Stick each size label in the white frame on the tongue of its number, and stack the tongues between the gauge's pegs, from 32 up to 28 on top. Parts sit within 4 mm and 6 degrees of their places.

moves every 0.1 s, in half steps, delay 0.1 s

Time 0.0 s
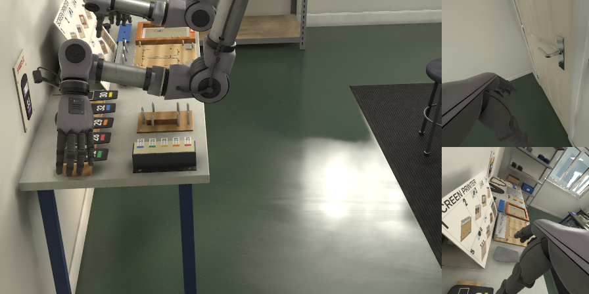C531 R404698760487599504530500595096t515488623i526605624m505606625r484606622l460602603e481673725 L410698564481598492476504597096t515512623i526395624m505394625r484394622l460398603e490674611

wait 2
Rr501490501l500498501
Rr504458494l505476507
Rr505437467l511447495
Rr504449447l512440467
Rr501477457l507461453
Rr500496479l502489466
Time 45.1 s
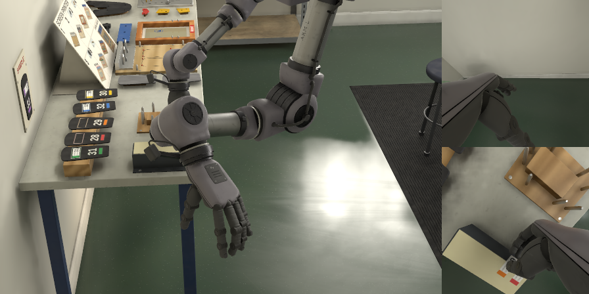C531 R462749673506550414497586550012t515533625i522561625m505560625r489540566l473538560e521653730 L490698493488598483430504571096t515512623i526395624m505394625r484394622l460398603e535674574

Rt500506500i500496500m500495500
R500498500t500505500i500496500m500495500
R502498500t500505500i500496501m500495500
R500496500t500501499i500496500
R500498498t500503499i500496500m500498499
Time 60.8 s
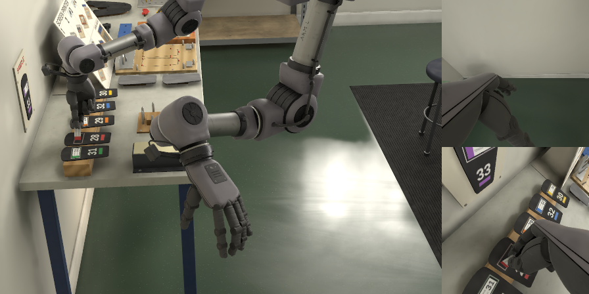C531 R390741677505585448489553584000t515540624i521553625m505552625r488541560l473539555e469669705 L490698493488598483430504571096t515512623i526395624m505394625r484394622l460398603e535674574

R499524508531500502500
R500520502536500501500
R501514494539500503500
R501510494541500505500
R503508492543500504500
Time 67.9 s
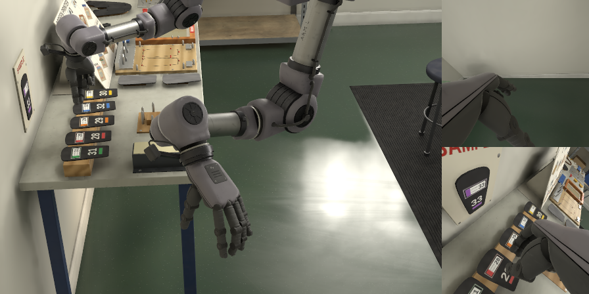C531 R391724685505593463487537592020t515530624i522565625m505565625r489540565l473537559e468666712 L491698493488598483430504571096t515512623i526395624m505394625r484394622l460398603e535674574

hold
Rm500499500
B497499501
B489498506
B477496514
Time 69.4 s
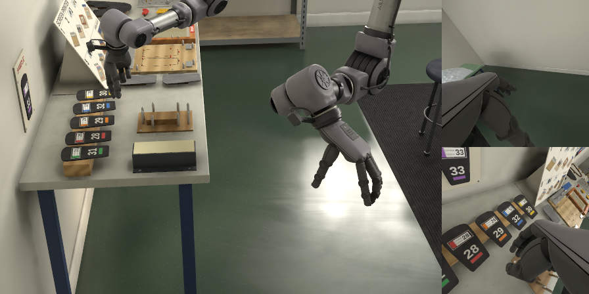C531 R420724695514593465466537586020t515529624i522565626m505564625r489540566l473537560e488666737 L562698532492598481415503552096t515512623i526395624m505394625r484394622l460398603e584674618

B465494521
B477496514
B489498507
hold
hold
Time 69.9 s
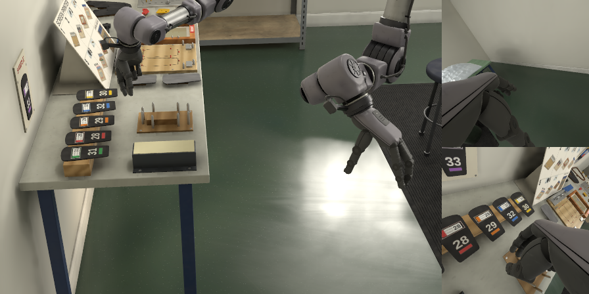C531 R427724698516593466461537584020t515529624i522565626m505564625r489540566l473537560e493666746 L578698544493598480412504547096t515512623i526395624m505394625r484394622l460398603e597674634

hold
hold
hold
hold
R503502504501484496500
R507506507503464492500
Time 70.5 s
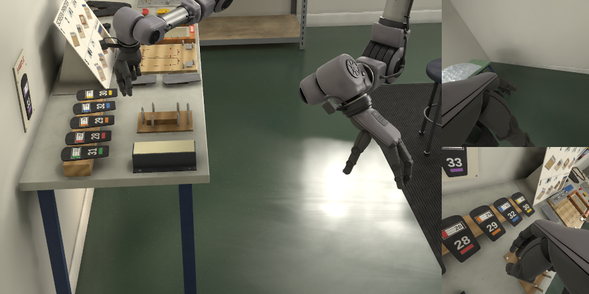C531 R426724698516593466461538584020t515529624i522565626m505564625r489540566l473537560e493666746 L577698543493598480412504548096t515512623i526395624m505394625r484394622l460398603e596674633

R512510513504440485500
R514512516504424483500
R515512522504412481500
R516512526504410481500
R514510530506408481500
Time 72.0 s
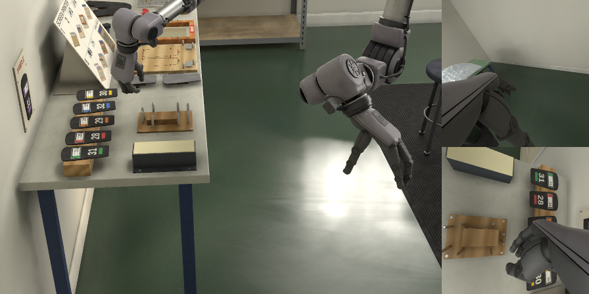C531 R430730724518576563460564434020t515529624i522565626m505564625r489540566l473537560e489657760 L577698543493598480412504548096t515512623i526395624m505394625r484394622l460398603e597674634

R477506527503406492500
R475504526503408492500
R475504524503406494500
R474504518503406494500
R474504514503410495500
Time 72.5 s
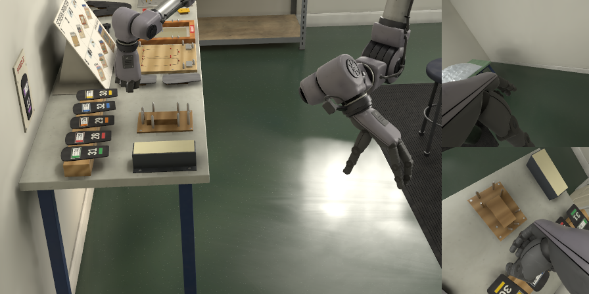C531 R422731731469574560527567431020t515529624i522565626m505564625r489540566l473537560e488653765 L577698543493598480412504548096t515512623i526395624m505394625r484394622l460398603e597674634

R475504509503410495500
R475502505504408497500
R476500503504408497500
R480502501502410498500
R482500498502420500500
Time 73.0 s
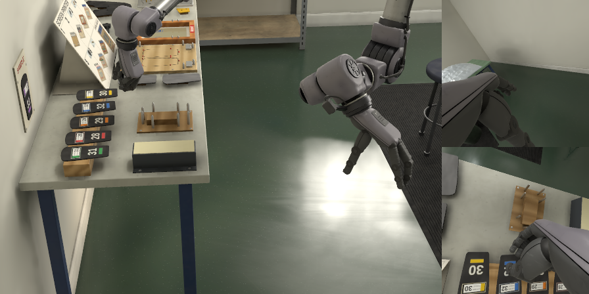C531 R415732731436574521570567475020t515529624i522565626m505564625r489540566l473537560e486649769 L577698543493598480412504548096t515512623i526395624m505394625r484394622l460398603e597674634

R488504498502440502500
R492526497502464500500
R496548499
R500554498500498500500
R500548500
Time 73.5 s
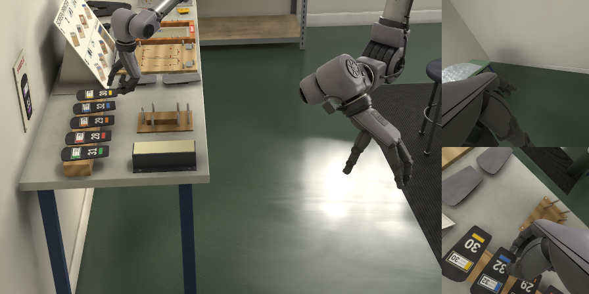C531 R411737730434575491574566510020t515529624i522565626m505564625r489540566l473537560e487651767 L577698543493598480412504547096t515512623i526395624m505394625r484394622l460398603e597674634

R500532500
R500520498
R500510500
hold
hold
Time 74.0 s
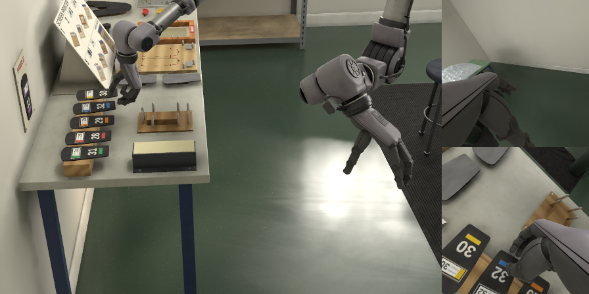C531 R411745730434574491574567510020t515529624i522565626m505564625r489540566l473537560e489657761 L577698543493598480412504547096t515512623i526395624m505394625r484394622l460398603e597674634

hold
R500508500
R500518500
R498528498
R492530497
R485520496
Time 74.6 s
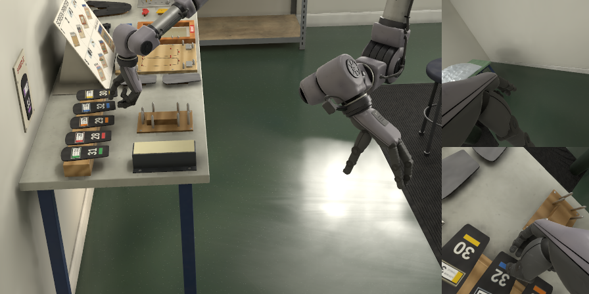C531 R411748730434574491574567510020t515529624i522565626m505564625r489540566l473537560e489659758 L578698543493598480412504547096t515512623i526395624m505394625r484394622l460398603e597674634

R481508494t500501500i500497499m500498500
R486502498500500502500t500504500i499493499m500495500
R494502499499500504500
R502502502499500504500t500504500m500495500
R502500502499500504500t500504500i500496500m500495500
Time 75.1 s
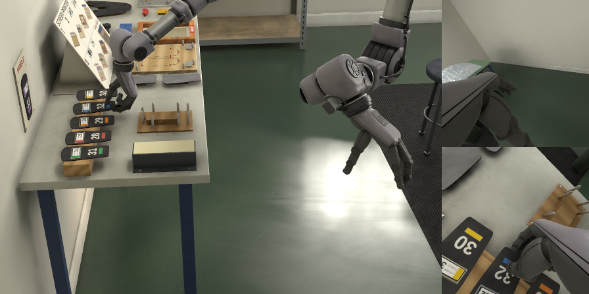C531 R407751729433573491573568510012t515532624i522559625m505560625r489540566l473537560e488661753 L577698543493598480412504547096t515512623i526395624m505394625r484394622l460398603e597674634

R502500500499500504500m500495500
R500502500501500506500t500499500i500500501m500495500
R502502500499500508500i500502500m500494500
R502500500499500508500t500506499i500498499m500499499r500500499l500500499
Rt501512497i500495498m500499498r500500497l500500498
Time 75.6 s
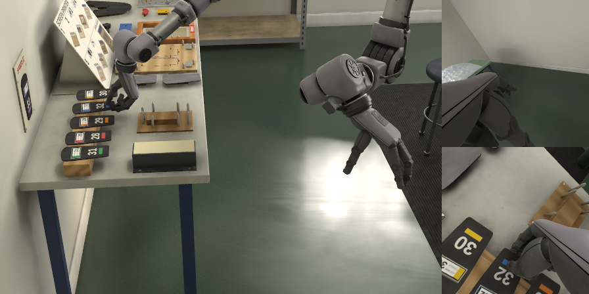C531 R408751729429570490569572509008t515532625i521558626m505553626r489540566l473537560e490661754 L577698543493598480412504547096t515512623i526395624m505394625r484394622l460398603e597674634

Rt501515495i499494498m500498497l500500497
Rt501511496m500495497r500500497
Ri500495498m500494497r500500497l500500498
R500500500500500502500l500500498
R500496500499500506500r500500497l500500498
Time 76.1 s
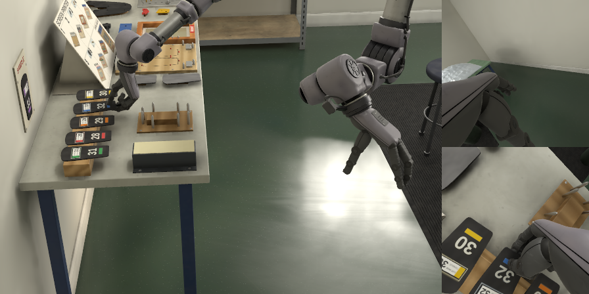C531 R408751729428568490568573509003t515537623i521556625m505554625r489540562l473537557e491661755 L577698543493598480412504547096t515512623i526395624m505394625r484394622l460398603e597674634

R502488500497500510500i500496499l500500498
R502476502497500521500r500501497l500501498
R505468503496502531500
R510466503495500537500r500501498l500501498
R520468497495500539500m500498499r500501498l500501498
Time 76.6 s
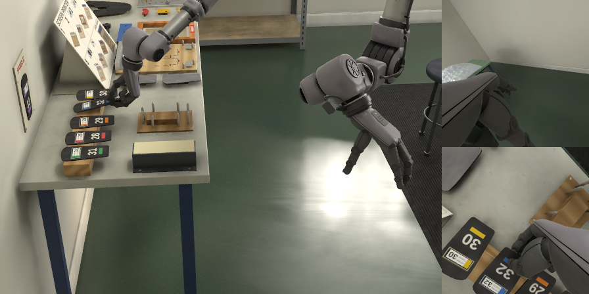C531 R408746729418557490556582507001t515538623i521554624m505552624r488541558l473538553e496660761 L577698543493598480412504548096t515512623i526395624m505394625r484394622l460398603e597674634

R549474491496502531500t501508498
R585480484496504519500i500497499m500499500r500501499l500501499
R606486481497506508500r500501499l500501499
R612490481500508502500
R614492478500508500500
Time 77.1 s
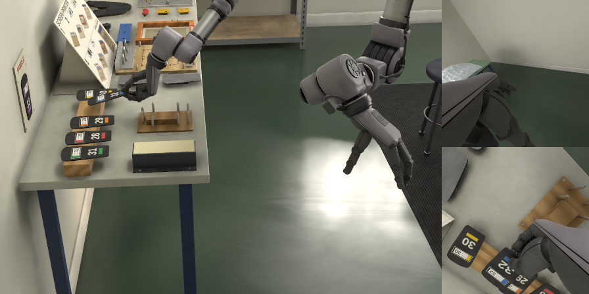C531 R423739727408538491537593503000t515538623i521554624m505552624r488542556l472540551e514660770 L578698543493598480412504547096t515512623i526395624m505394625r484394622l460398603e597674634

R614494478500508500500
R616492478500508498500
R612494479500506498500
R600500480500506500500
R587506484500506502500
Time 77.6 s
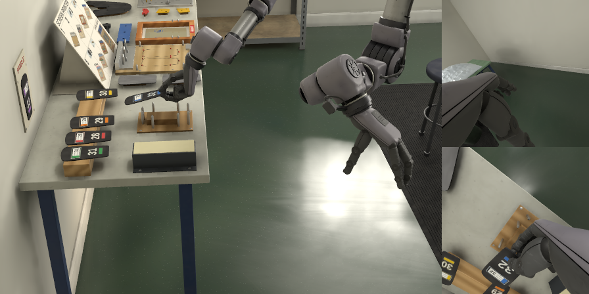C531 R453737722408539497539592501000t515538623i521554624m505552624r488543555l472540551e540661767 L578698543493598480412504547096t515512623i526395624m505394625r484394622l460398603e597674634

R555518488501504504500
R527528494501500504500
R506520497
R500508500
hold
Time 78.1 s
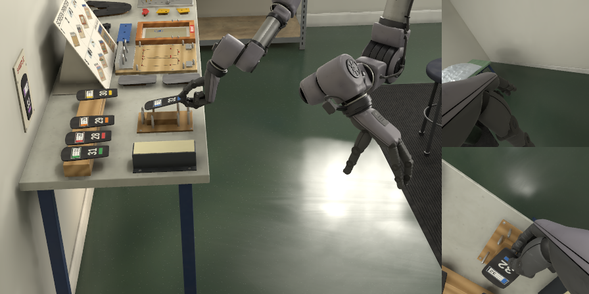C531 R466741719407536500536593500000t515538623i521554624m505552624r488543555l472540551e554661761 L577698543493598480412504547096t515512623i526395624m505394625r484394622l460398603e597674634

hold
hold
hold
hold
R498498500500502502500
hold
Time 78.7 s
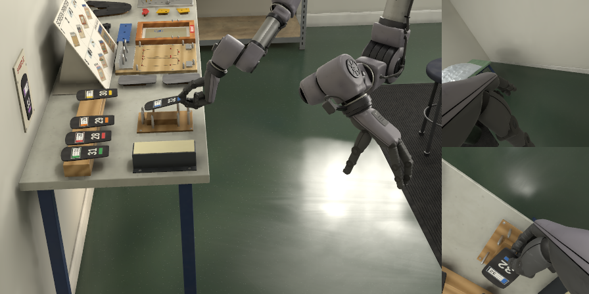C531 R466741719407536500536593500000t515538623i521554624m505552624r488543555l472540551e553661761 L577698543493598480412504547096t515512623i526395624m505394625r484394622l460398603e597674634

hold
hold
R500506502504498499500
R500510502508498499500
R498518500514498498500
R498522500518498498500
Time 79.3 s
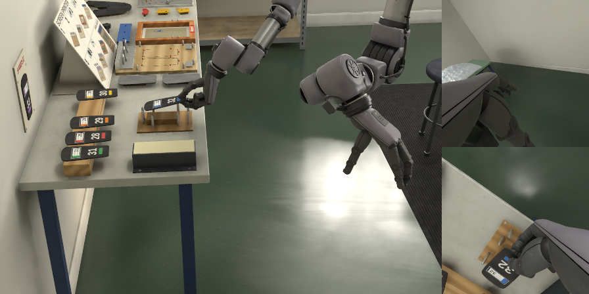C531 R465742720407536500536593503000t515538623i521554624m505552624r488543555l472540551e553662760 L577698543493598480412504547096t515512623i526395624m505394625r484394622l460398603e597674634

R498524500514498500500
R500526502
R502526502502500502500
R502520500502500500500
R500510500502500486500
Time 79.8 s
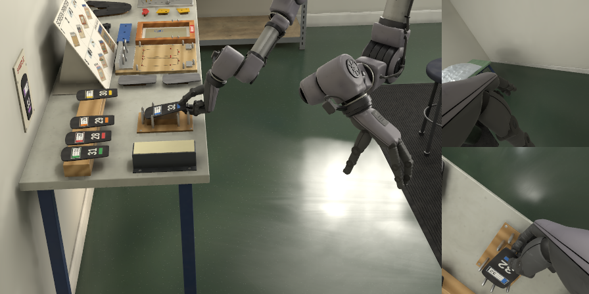C531 R465748720407536503536593512000t515538623i521554624m505552624r488543555l472540551e551665755 L577698543493598480412504547096t515512623i526395624m505394625r484394622l460398603e597674634

R496502501502500469500t501506498m500499500
R494498501501500462500t500502499i500499500
R496498499503500459500t500499500i500501500m500500499
R500498498502500457500m500501500
R498498498503500459500t500501500i500499500m500500499
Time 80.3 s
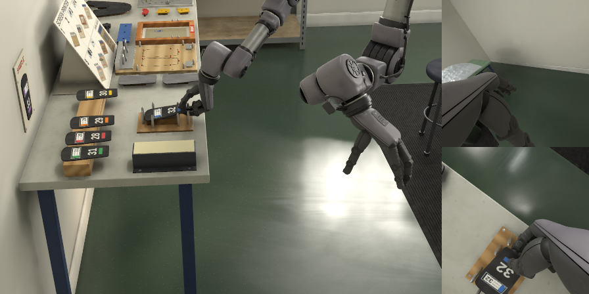C531 R465750720418557503557581514001t515537624i521555625m505553624r488543555l472540551e545666756 L577698543493598480412504548096t515512623i526395624m505394625r484394622l460398603e597674634

R496496499503500459500t500501500i500499500
R494496499505502459500t500499500i500500499m500501500
R492496499505502459500t500496500i500504499m500506500r500500501
R492498499503500459500t500490500i501510499m500513500r500498505l500499504
R494500501502500467500t500486500i501513500m500516500r500497506
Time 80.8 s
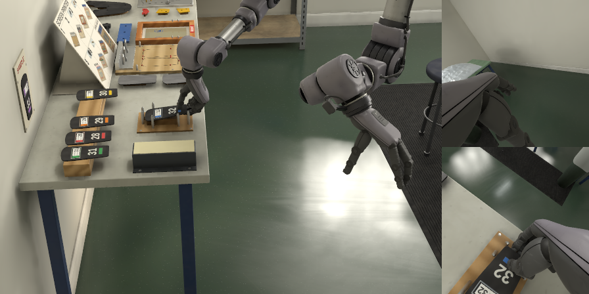C531 R465750720443582505582556515007t515535624i521559625m505556624r488543556l472540551e528668758 L577698543493598480412504548096t515512623i526395624m505394625r484394622l460398603e597674634

R498502500501500478500t500488500i501511500m500510501r500497507l500499505
R506502499502500488500t500497500i500503501m500503501r500499506l500499504
R508500501l500499504
R506502501t500503500l500499503
Rm500499500
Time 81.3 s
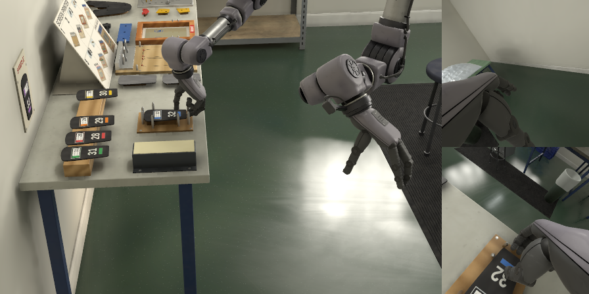C531 R466751719458591506590540516032t515523624i523570625m505570625r489540564l473538557e520668757 L577698543493598480412504547096t515512623i526395624m505394625r484394622l460398603e597674634

Ri500499500r500500501
hold
R500496500i500499500m500499500
R502486500498502502500t500503500i500496500m500496500
R502470500497502506500
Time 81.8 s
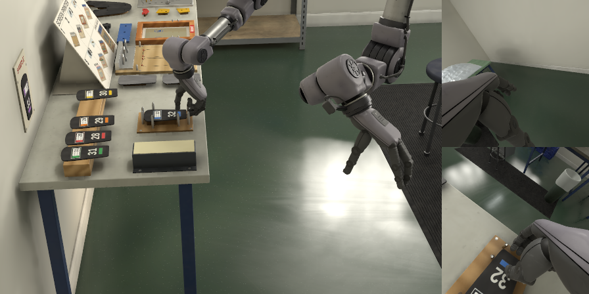C531 R466750720458591506590540516028t515525624i522568625m505568625r489540566l473538559e520668757 L577698543493598480412504547096t515512623i526395624m505394625r484394622l460398603e597674634

R502448498493500511500t500503500
R494434489492500515500t500501500
R471452462492500513500t500505499i500497499m500497499r500500498l500500499
R446478433493500511500t500501500i500499500m500500501r500501500l500500501
R432494414495500509500t500501500i500499500m500499500l500500501
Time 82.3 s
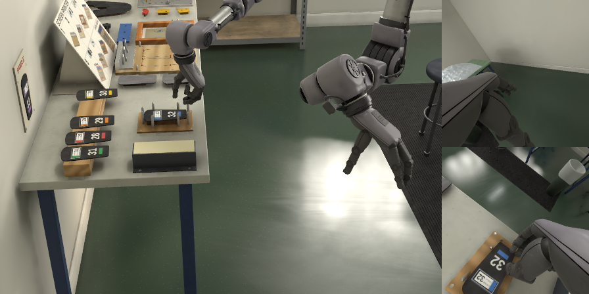C531 R463738714449586501585550513018t515530624i522563625m505563625r489540565l473538559e521665763 L578698543493598481412504547096t515512623i526395624m505394625r484394622l460398603e597674634

R430500413495500509500t500504499i500498500m500498499r500500499l500500499
R430500415495500509500t500500501i500501501m500501500r500499500l500500499
R430500415495500509500i500502500l500499500
R430500413495500509500r500500501l500500501
R430500415497500508500t500499500
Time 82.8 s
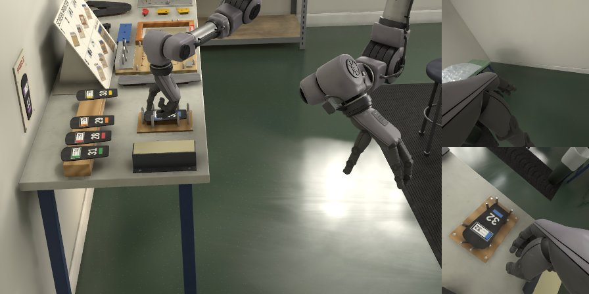C531 R444738692443582498581557511019t515530624i522564625m505564625r489540566l473537559e512673740 L577698543493598480412504547096t515512623i526395624m505394625r484394622l460398603e597674634

R432500416497500510500
R430500415495500511500
R430500415495500509500
R430502417495500509500
R442510427495500509500
